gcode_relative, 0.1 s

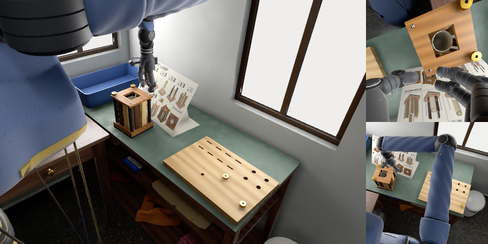R 718 106 1003, 0 0 -100, 52 85 0, 32, tips 0 -28 158, 15 27 160, -15 26 160. Camera -178 -670 1611, 70 44 -56, 56 -83 5

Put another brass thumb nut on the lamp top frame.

G91 G1 X-6.2 Y-27.8 Z-7.0 A0.0 B0.1 C6.8 S32.4
